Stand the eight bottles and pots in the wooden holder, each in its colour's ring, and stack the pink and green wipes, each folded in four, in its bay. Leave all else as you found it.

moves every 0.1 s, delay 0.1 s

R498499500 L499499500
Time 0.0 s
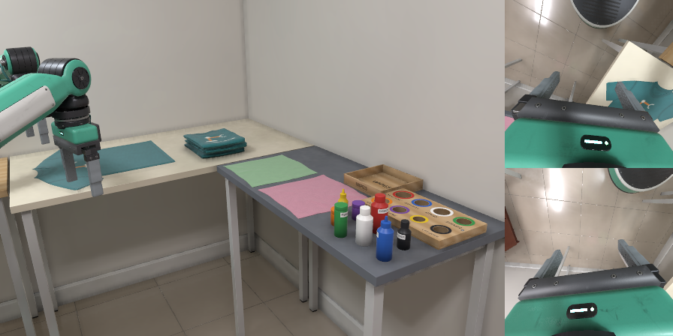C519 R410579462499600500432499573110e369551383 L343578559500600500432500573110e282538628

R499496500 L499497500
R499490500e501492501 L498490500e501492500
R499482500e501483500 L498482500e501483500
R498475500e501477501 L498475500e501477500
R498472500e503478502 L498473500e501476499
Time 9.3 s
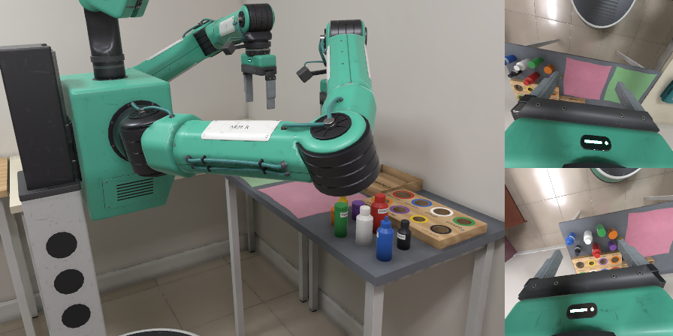C519 R545569490499600501454499589110e527547405 L501557548500600500455500589110e462518632

R502499520500496500460e510489517
R505499536499495499460e518488530
R507502548499494499500e522487540
R508514549500492500500e519488539
R507528542500490500500
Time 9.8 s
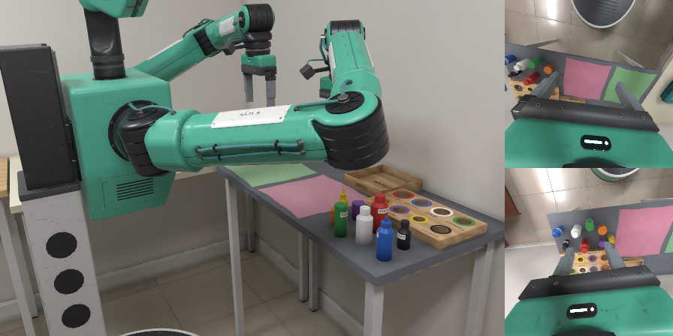C519 R548570507500600500447500585060e533542416 L501558548500600500455500589110e462518632

R504542529500490499500
R502551517500491499500
R501555508500492499500
R499556503501493500500e501522498
R498556501501493500500
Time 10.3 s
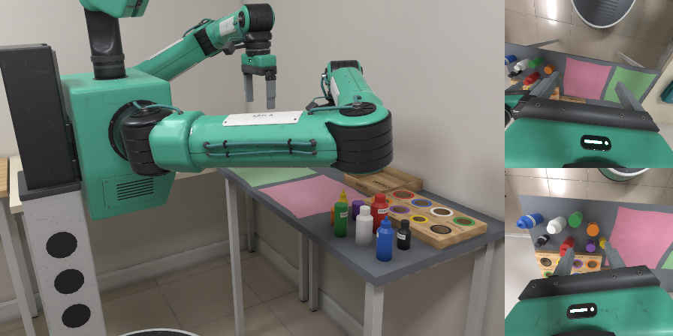C519 R550595518500600499433500575060e539548427 L501557548500600500455500589110e462518631

R499553500500493499500
R499544500500494499500e501525501 Le502501500
R499533500500496500500
R499518500
hold
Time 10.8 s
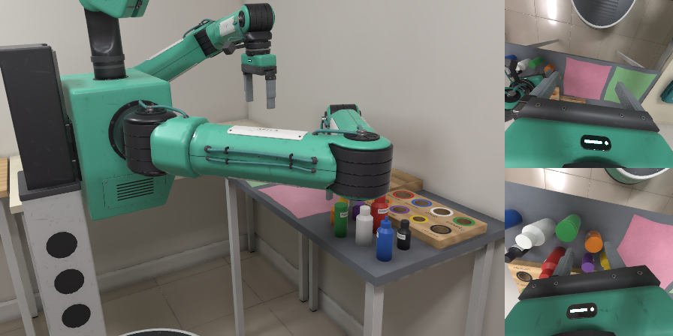C519 R550619518500600500426500568060e539559426 L501557548500600500455500589110e462518632

hold
hold
R497508506
R495517510500500499500
R496522508
R498519503
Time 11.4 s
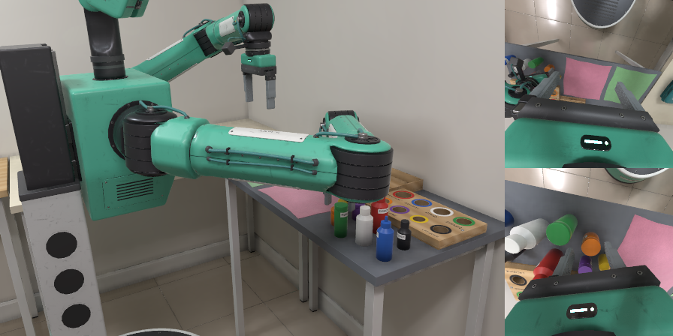C519 R549623520500600500426500568060e540562428 L501557548500600500455500589110e462518632

R499511500
R499503500
hold
R499499501500500500468
hold
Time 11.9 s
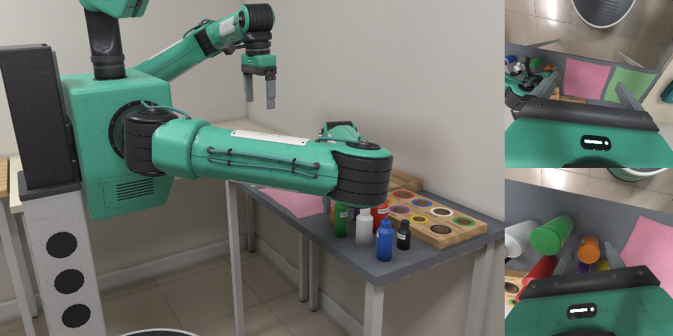C519 R549629521501600500426501568060e540564429 L501557548500600500455500589110e462518632

hold
hold
hold
hold
hold
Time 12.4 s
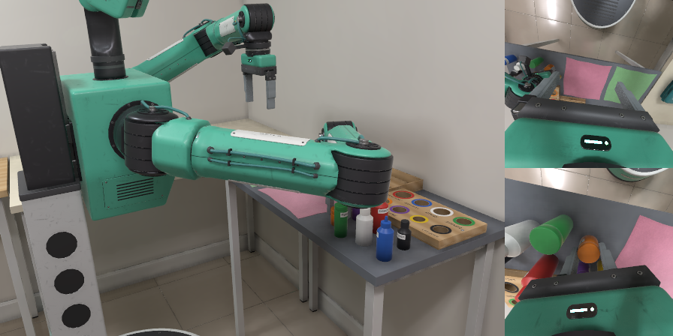C519 R549629521500600500426500568039e540564429 L501557548500600500455500589110e462518632

hold
R498487500500502500500
R499474501500503500500
R506461504500506500500
R514458509500509500500
R527468518500510500500e508484522
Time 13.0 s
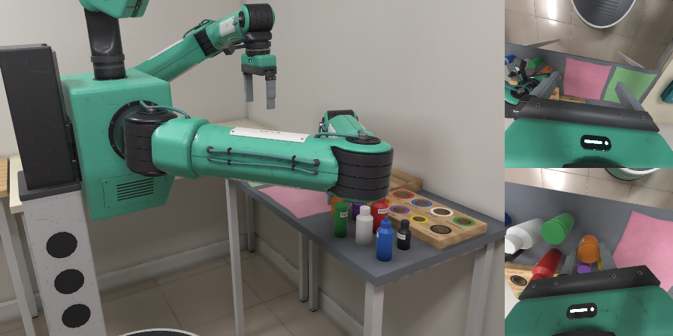C519 R550619522500600500430500571039e540561429 L501557548500600500455500589110e462518632

R538484524500509500500e510490532
R544495527500508500500
R545501527500507499500
R544507527500508499500 L498499500
R540512525500510499500
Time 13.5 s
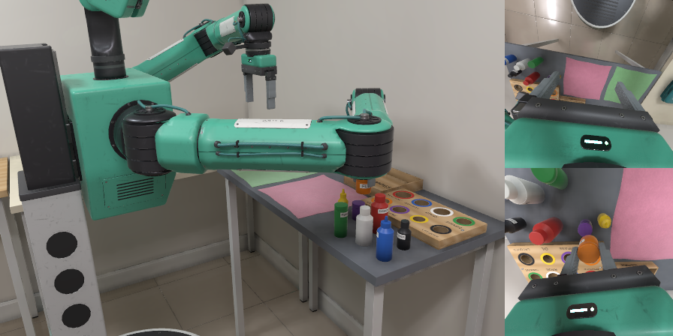C519 R570611534499600500442500582039e545557444 L501558548500600500455500589110e462518632

R528517517500509499500
R514520509500507499500
R504514503501504499500
R500504500
hold
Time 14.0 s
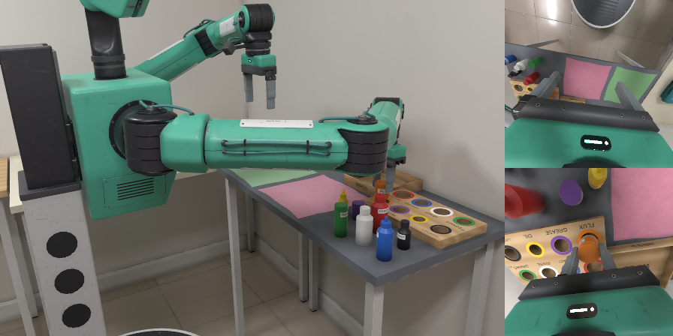C519 R583620542499600500454500589039e546561456 L501558548500600500455500589110e462518632

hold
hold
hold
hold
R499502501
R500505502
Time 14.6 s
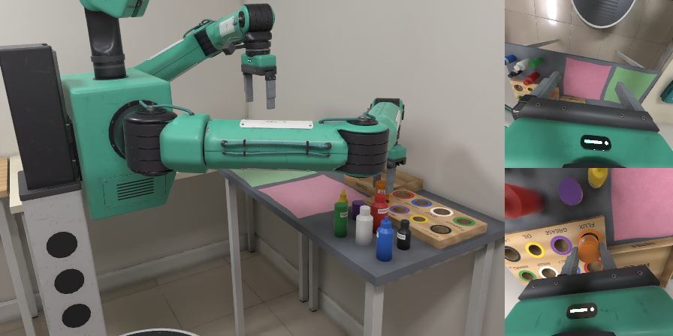C519 R583620542500600500454499589039e546561455 L501557548500600500455500589110e462518632

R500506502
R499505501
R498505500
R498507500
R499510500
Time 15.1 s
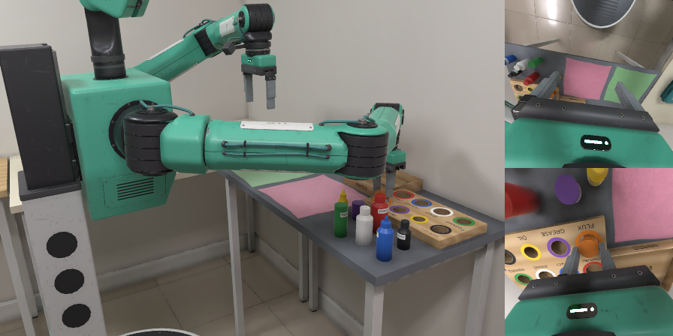C519 R583623542500600500454499589037e546562456 L501557548500600500455500589110e462518632

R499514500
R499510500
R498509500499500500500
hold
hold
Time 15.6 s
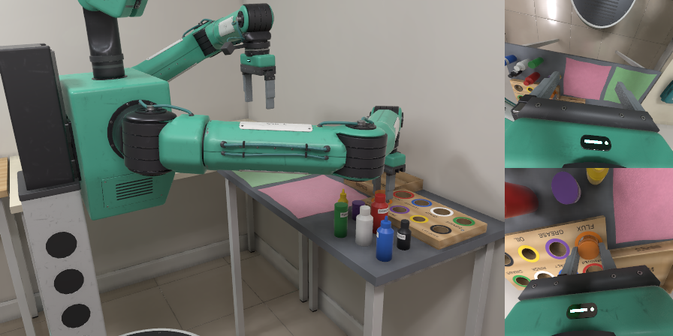C519 R583625542500600500454500589038e546563457 L501557548500600500455500589110e462518632

R498509500500500500512
hold
hold
R499499500500500500500
hold
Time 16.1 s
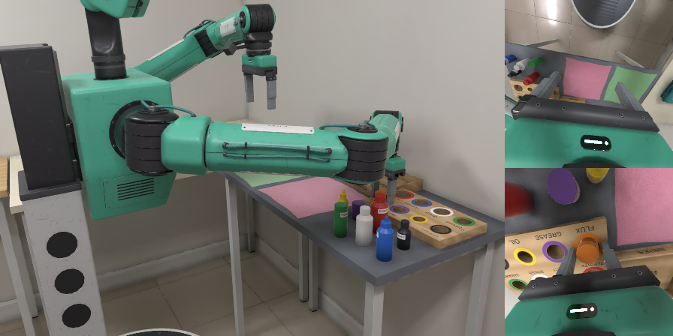C519 R584628543500600500454500589050e546565457 L501558548500600500455500589110e462519632

hold
hold
hold
hold
R498487500
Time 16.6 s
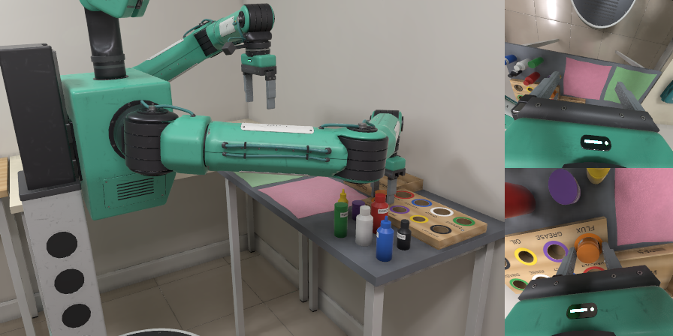C519 R583628542500600500454500589050e546564456 L501557548500600500455500589110e462518632

R498476500500501500500
R498476500500504500500
R497483499500509500500
R492490495500514500500
R487494491500517500504
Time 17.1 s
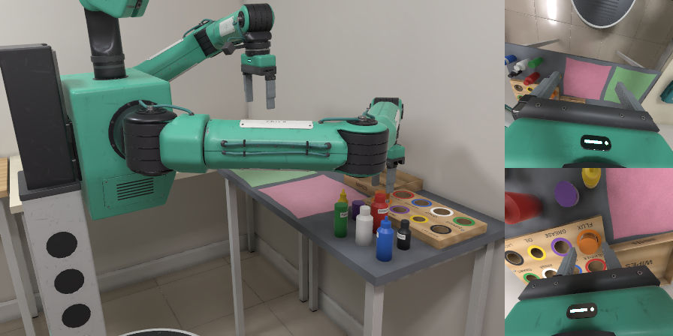C519 R583619542500600500463500593050e546561456 L501557548500600500455500589110e462518632

R480496486500518500500
R474497483500518500500
R470498480500518500500
R468499479499519500500
R473499482499519500500e496497481
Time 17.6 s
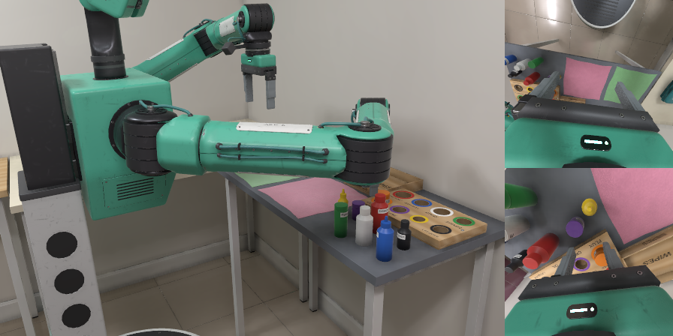C519 R570617533500600500495500600054e545561444 L501557548500600500455500589110e462518632

R480500487500518500500
R489502493500514500500
R495505497500510501500
hold
hold
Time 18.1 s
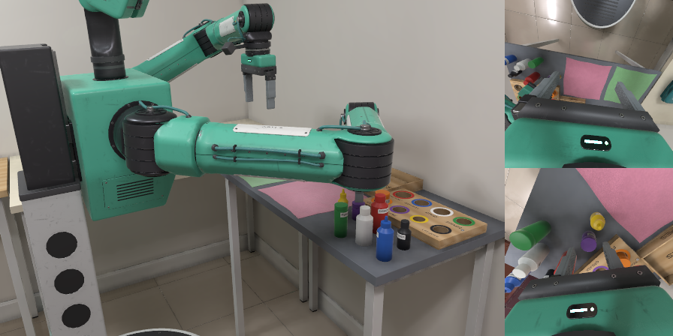C519 R564619528500600500522500598054e543560437 L501557548500600500455500589110e462519632

hold
R497509500500500499500
R497520500
R498523500
R499518500
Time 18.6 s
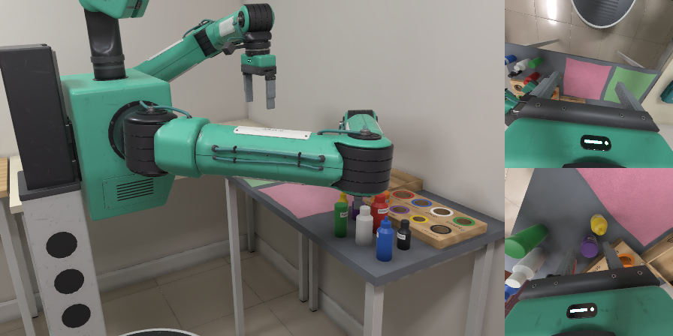C519 R563626528500600500522500598054e543564437 L501557548500600500455500589110e462518631

R498511500
hold
hold
R499498501500500500468
hold
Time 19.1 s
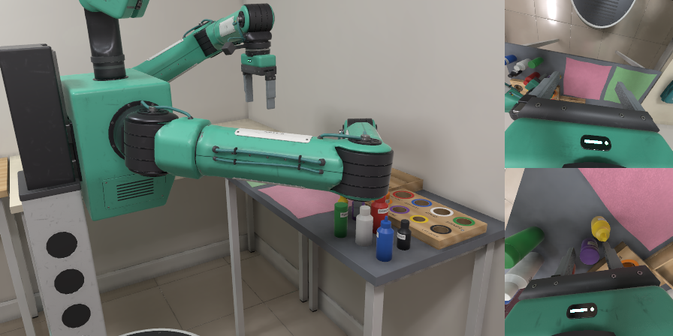C519 R563629528500600500522500598052e543565437 L501557548500600500455500589110e462518632

hold
hold
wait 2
R501487500
R506476500
R521473499500501500500
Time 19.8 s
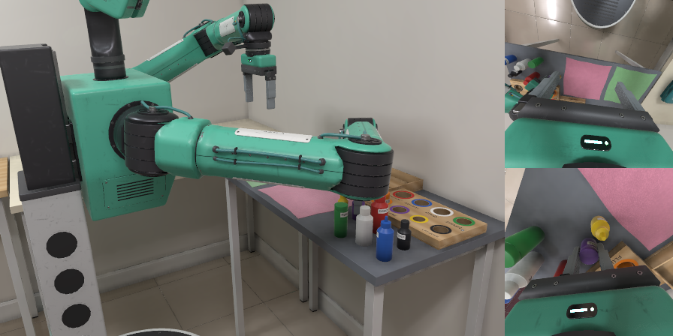C519 R563627528500600500522500598032e543564437 L501558548500600500455500589110e462519632

R537478498
R549485498
R550494499
R539502498
R525504499
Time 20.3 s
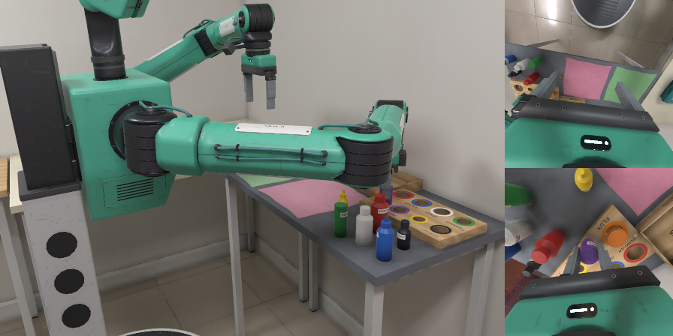C519 R584618527499600500523500597032e544561442 L501558548500600500455500589110e462518632

R512503499
hold
hold
hold
hold
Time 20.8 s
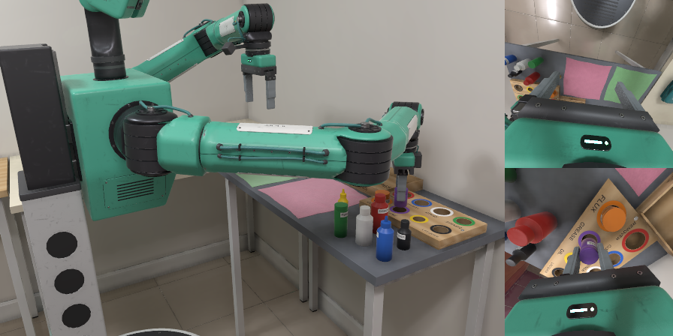C519 R591620527500600500522500597032e545561445 L501557548500600500455500589110e462518632

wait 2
R499502501
R498505502
R498506502
R499505501
R499505500
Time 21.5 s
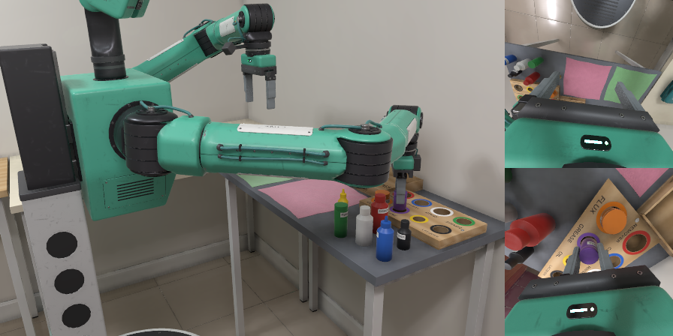C519 R591622527500600500522500597032e545562446 L501557548500600500455500589110e462518632

R498507500
R498510500
R499511500
R499507500
hold
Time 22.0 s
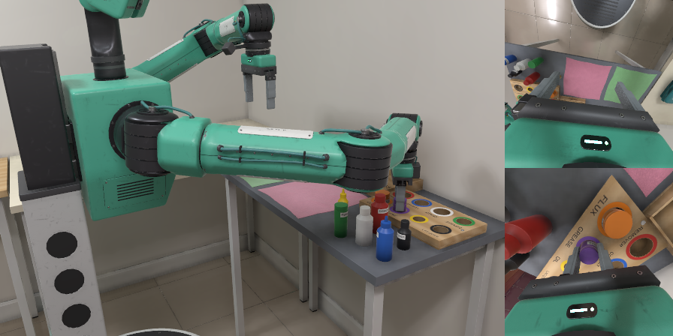C519 R590627527500600500522500597032e545564446 L501557548500600500455500589110e462518632

hold
R499499500501500500512
hold
R499499500500500500500
hold
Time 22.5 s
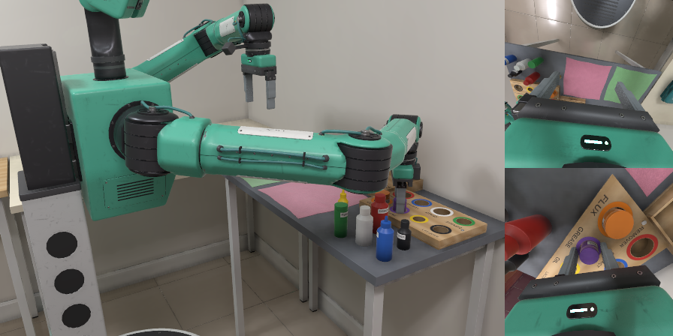C519 R590628527500600501522499597044e544565445 L501558548500600500455500589110e462518632

hold
hold
R499487501
R499476500500499500500
R498471497500495500500
R496474492500490500500e499487493
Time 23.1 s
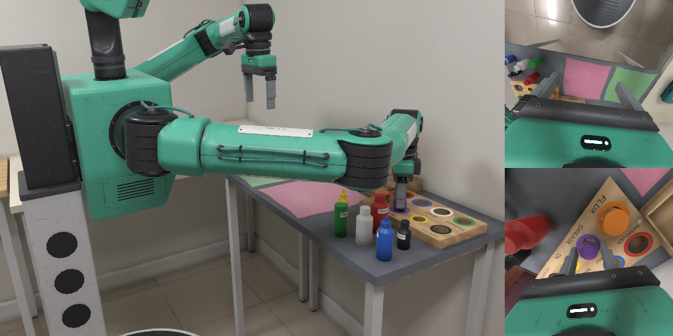C519 R591623527500600500522500598044e545563445 L501557548500600500455500589110e462518632

R493478479500487500500
R490484466500485500507
R488491456499485500500
R487494453499487500500
R487497452500489500500
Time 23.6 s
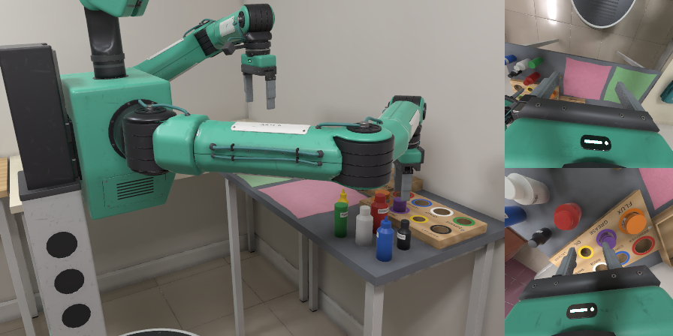C519 R587613514501600500498500600051e541558431 L501558548500600500455500589110e462518632

R487499452500490501500
R488500457499489501500
R490500465499488500500
R493501479500489500500
R496503490500492500500
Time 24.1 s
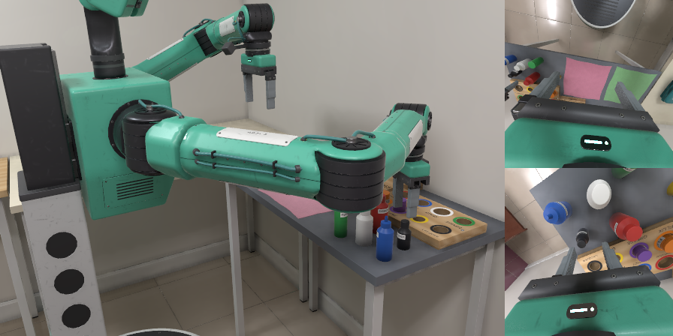C519 R582613490501600500477500597051e531558411 L501557548500600500455500589110e462518632

hold
R499501499
hold
hold
R499507501
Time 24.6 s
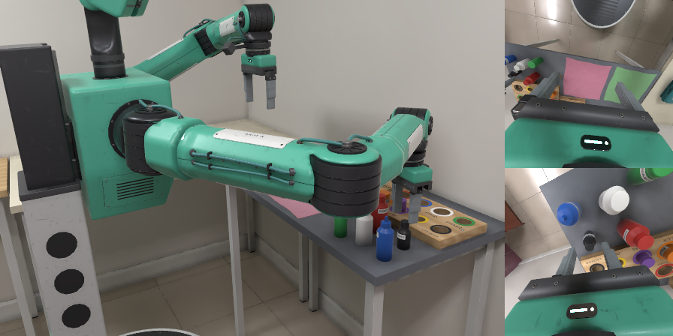C519 R581615487501600500471500596051e530558408 L501558548500600500455500589110e462518632

R500516501500499500500
R501523501
R501525501500500500500
R500523501
R499516501
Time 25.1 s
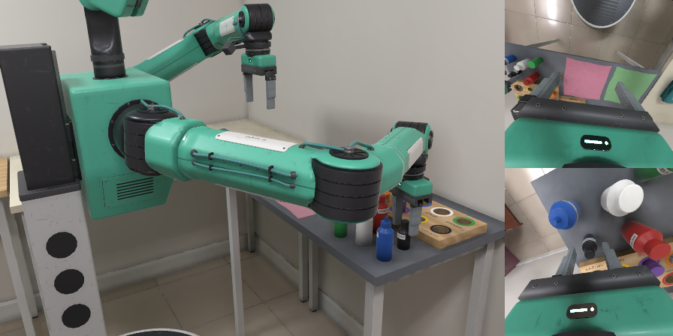C519 R582624487500600500470500595051e530561409 L501557548500600500455500589110e462518632

R499508501
hold
hold
R498499500500500500468
hold
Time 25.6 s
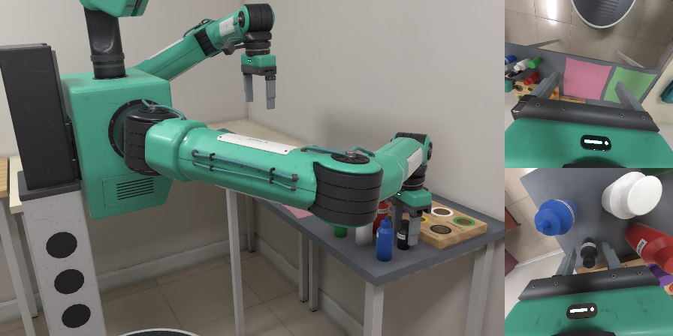C519 R582629488500600500470500595051e530563410 L501557548500600500455500589110e462518632

hold
R499498500
hold
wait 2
R501487501e504493505
R505477503
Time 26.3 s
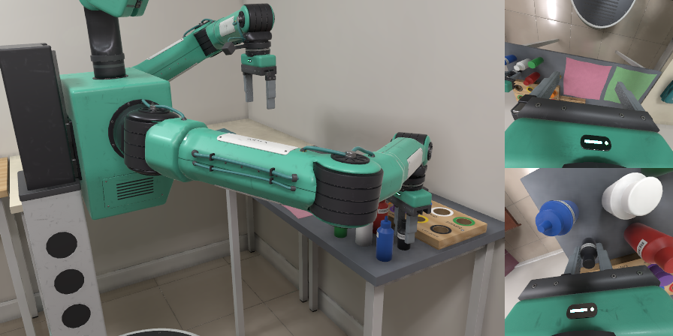C519 R582628487500600500470500595029e530563409 L501557548500600500455500589110e462518632

R519473509
R533477514499500500500
R543486517
R545495518
R536501514
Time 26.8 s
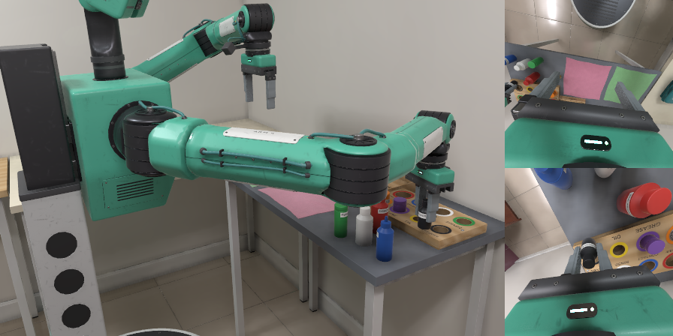C519 R597618494499600499470500595029e536559420 L501558548500600500455500589110e462519632

R523503509
R510503504
hold
R499499500
hold
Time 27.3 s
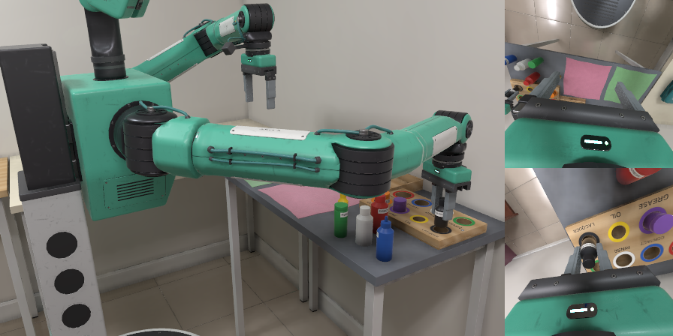C519 R606620497500600499470501595029e541560430 L501557548500600500455500589110e462518632

hold
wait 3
R499501501
R500504501
R499505501
R499504501
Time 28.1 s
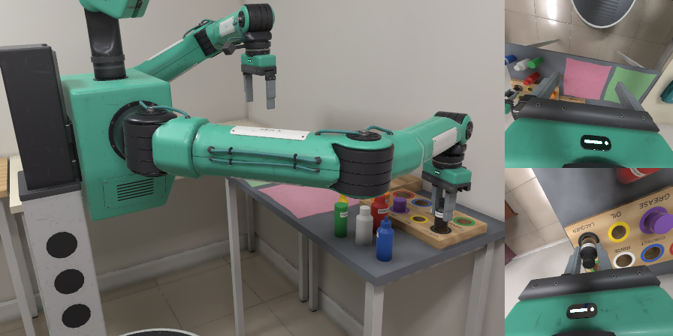C519 R607621497500600499470501595029e541561430 L501557548500600500455500589110e462518632

R499505500
R499507500
R499509500
R499510501
R498507500
